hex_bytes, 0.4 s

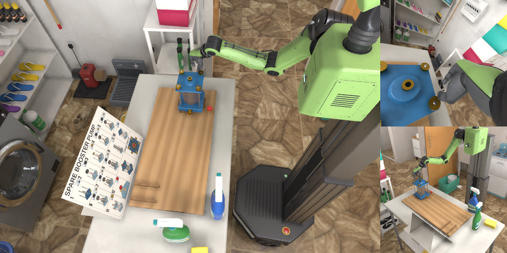R -28 958 973, 0 100 0, -63 0 77, 11, tips 16 31 123, 15 71 125, 7 44 74, -10 40 66. Base. Camera 1169, -6 84 54, 100 7 0

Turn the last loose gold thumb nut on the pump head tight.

7CF72480580A8107F6CDE81A7948138008008008008008008008008008028007FD
